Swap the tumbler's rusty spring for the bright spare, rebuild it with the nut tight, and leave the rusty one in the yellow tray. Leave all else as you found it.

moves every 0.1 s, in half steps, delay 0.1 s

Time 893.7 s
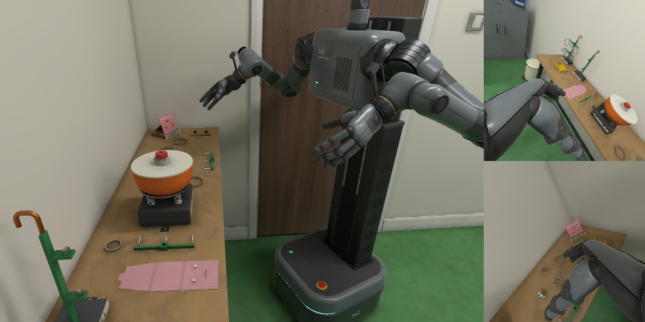C526 R472583560446553435445536576096t517487622i529606624m506607625r482607621e564587635 L556572430425554540531475592096t517513622i529394624m506393625r482393621e678577458

hold
R500496500 L500496500
R500486500e500486500 L500486500e500486500
R500472500e502470501 L500472500e500470500
R500458500e500460500 L500458500e500460500
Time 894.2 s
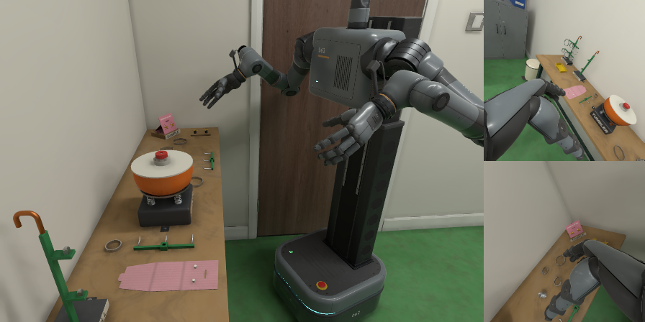C526 R472581560446553435446536576096t517487622i529606624m506607625r482607621e563586635 L556570430425554540531475592096t517513622i529394624m506393625r482393621e678576458

R500450500e494456499 L500450500e498456495
R500448500e493456501 L500446500e498456495
R500452500e497458501 L500452500e499458497
R500458500e500460500 L500460500e500460500
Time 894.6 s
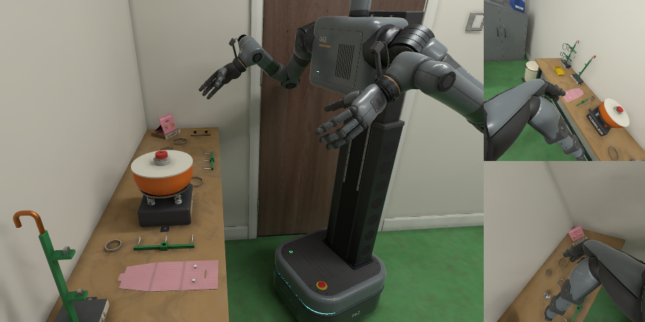C526 R472571560446553435446536576096t517487622i529606624m506607625r482607621e562577635 L556559430425554540531475592096t517513622i529394624m506393625r482393621e678566457

R500460500e500460500 L500462500e502458501
R500460500e502458501 L500460500e502458501
R500462500e502458501 L500462500e501458503
R500460500e502458501 L500460500e501460503
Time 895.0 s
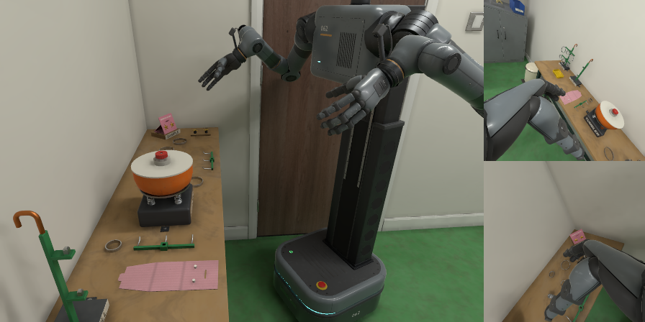C526 R472562560446553435445536576096t517487622i529606624m506607625r482607621e562568635 L556550430425554540531475592096t517513622i529394624m506393625r482393621e678557457

R500458500e500458500 L500458500e500460500
R500460500e502458501 L500458500e500458500
R500464500e504460500 L500462500e501458503
R500470500e509460500 L500470500e503460508
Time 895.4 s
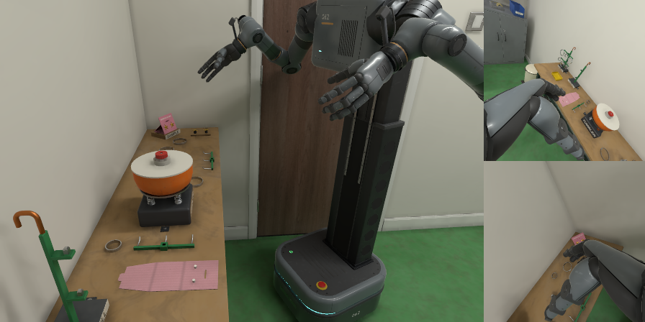C526 R472553560446553435446536576096t517487622i529606624m506607625r482607621e562559635 L556541430425554540531475592096t517513622i529394624m506393625r482393621e678549457

R500482500e507474499 L500484500e503474508
hold
hold
hold
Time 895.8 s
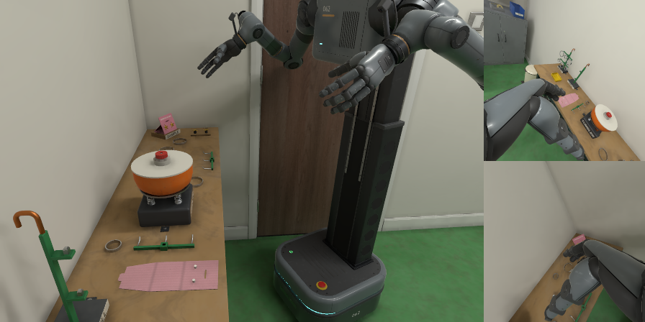C526 R472550560446553435445536576096t517487622i529606624m506607625r482607621e564553635 L556538430425554540531475592096t517513622i529394624m506393625r482393621e678543458

hold
hold
hold
R503500495496500498500
R507502486488500496500e502500501
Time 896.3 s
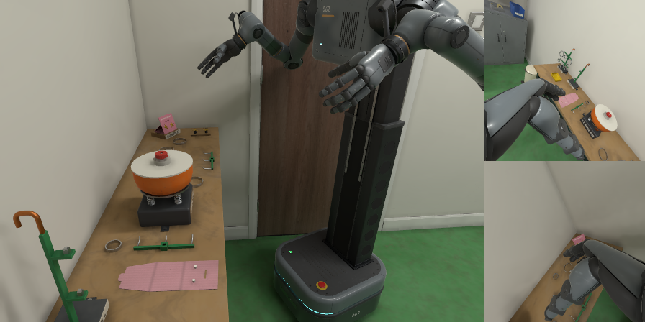C526 R472550560446553435446537575096t517487622i529606624m506607625r482607621e564553635 L556538430425554540531475592096t517513622i529394624m506393625r482393621e678543458

R514502473479498494500e503498504
R518502464470498489500e503498504
R524500456461498485500e504500502
R532498449452500480500e506500501
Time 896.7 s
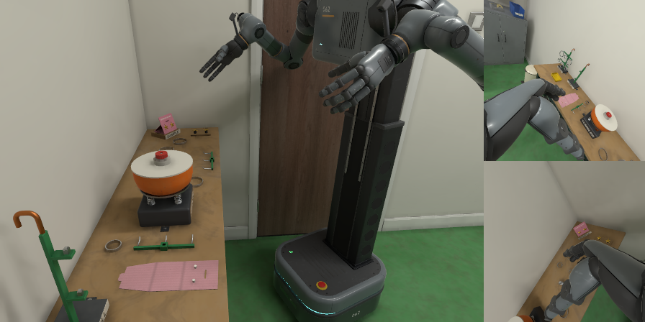C526 R475550554449544426448553567096t517487622i529606623m506607625r482607621e564553635 L556538430425554540531475592096t517513622i529394624m506393625r482393621e678543458

R538494443444502474500e508500502
R542488438437504466500e506500501
R547482439430506458500e508498502
R550474440422508450500e513498502
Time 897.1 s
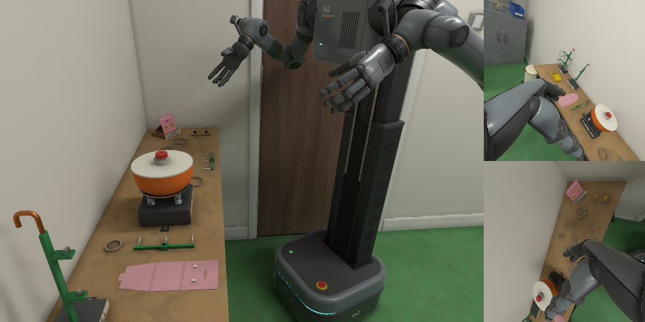C526 R484547541454518413465586537096t517487622i529606623m506607625r482607621e565553635 L556538430425554540531475592096t517513622i529394624m506393625r482393621e678543458

R550466445421510440500e512498504
R548460450416514426500e510498503
R543454459415516416500e510498503
R537448467415516406500e512502504
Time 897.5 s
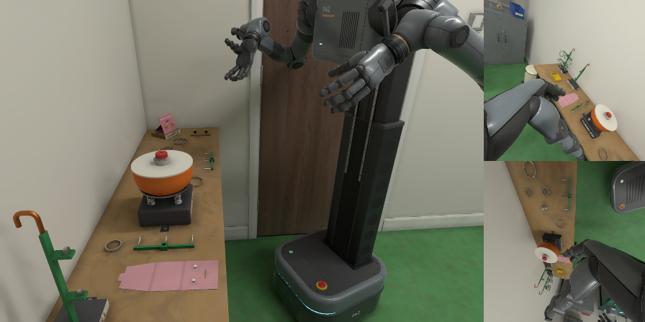C526 R494539529446489416513597480096t517487622i529606623m506607625r482607621e567553635 L556538430425554540531475592096t517513622i529394624m506393625r482393621e678543458

R528444476414516396500e513500502
R512440486414516391500e513500500
R494432495413516389500e508504497
R470424501411516392500e497508492
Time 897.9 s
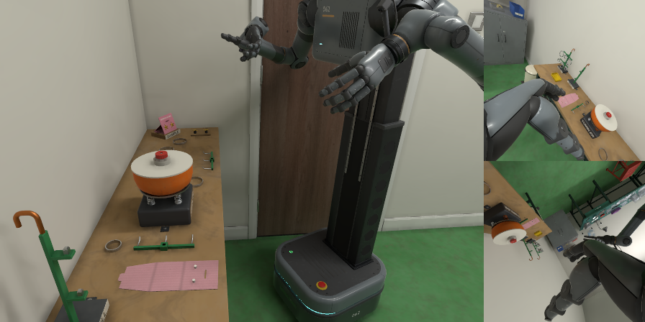C526 R498527525427491433561533428096t517487622i529606623m506607625r482607621e569553636 L556538430425554540531475592096t517513622i529394624m506393625r482393621e678543458

R444424510409520400500e488514487
R421436518413524407500e482518482 L500500500
R411460525422526411500e478520478
R409488525431526411500e479520476
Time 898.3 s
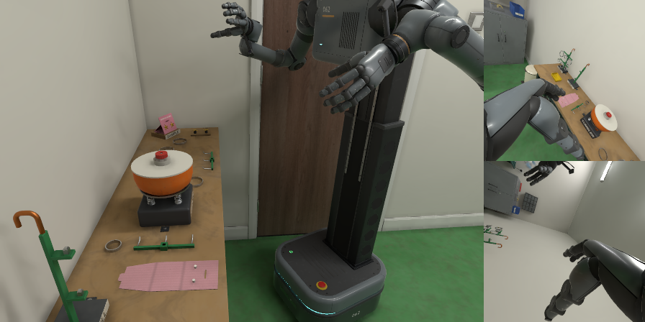C526 R484513528417511445539442429096t517487622i529606623m506607625r482607621e566554634 L556538430425554540531475592096t517513622i529394624m506393625r482393621e678543458

R412518523438524410500e477518475
R419546517445524409500
R433572509454522409500
R449586499462520411500
